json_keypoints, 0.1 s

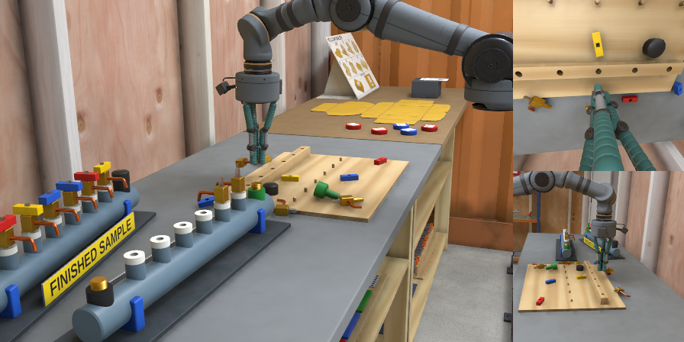R 724 -49 56, 4 0 -100, -67 74 -2, 8. Base. Camera 178 1185 397, 39 -88 -27, -92 -40 -2
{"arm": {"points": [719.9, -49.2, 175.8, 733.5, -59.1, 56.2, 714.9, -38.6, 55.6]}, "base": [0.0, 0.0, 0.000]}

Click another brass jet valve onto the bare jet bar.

{"arm": {"points": [694.4, -64.8, 203.8, 706.2, -73.4, 84.2, 693.5, -57.9, 83.6]}}
